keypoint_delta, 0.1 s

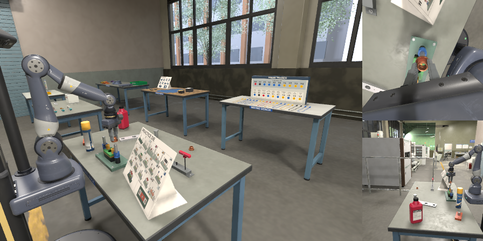R -402 400 1039, 0 100 0, -31 0 -95, 26. Base. Camera 580, -1 29 96, 100 4 0

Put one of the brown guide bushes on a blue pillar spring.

R500507500497500493502500508 B500500500
